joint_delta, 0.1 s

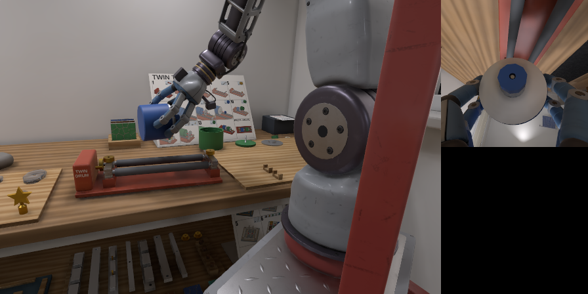R joints 23 12 132 66 49 126, 741 1 160, 40 58 -71, -90 40 -18, 81, tips 18 -50 147, 18 47 147, -18 47 147, -18 -49 147. Torso joints 382. Base. Camera 205 420 290, 60 -75 -28, -78 -63 3

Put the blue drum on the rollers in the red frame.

R474518509533484599485t500512500i500476497m500477498r500526497
